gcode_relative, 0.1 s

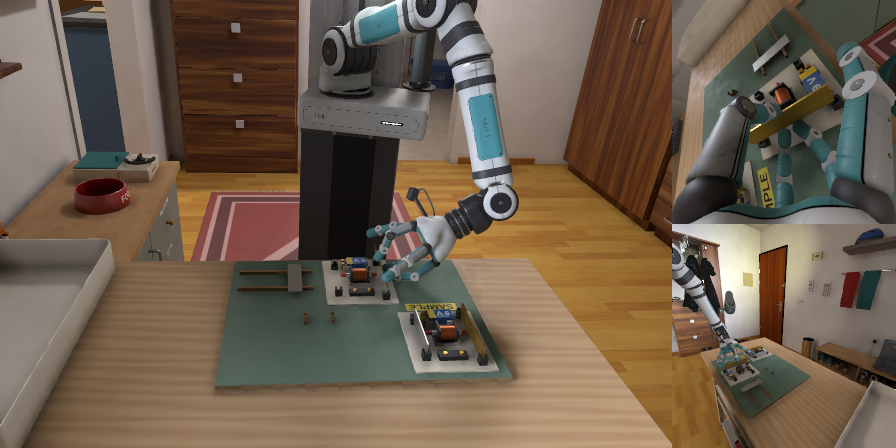R 533 181 56, 24 -81 -54, -12 53 -84, 23, tips 0 -20 146, 89 -29 145, 11 17 146, -11 17 146, -97 -31 142. Base. Camera 1459 221 618, -88 -14 -46, -18 98 4

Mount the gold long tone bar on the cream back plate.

G91 G1 X0.0 Y0.0 Z0.0 A0.0 B0.0 C0.0 S8.6
M100 (middle) 1.2 -0.1 0.0
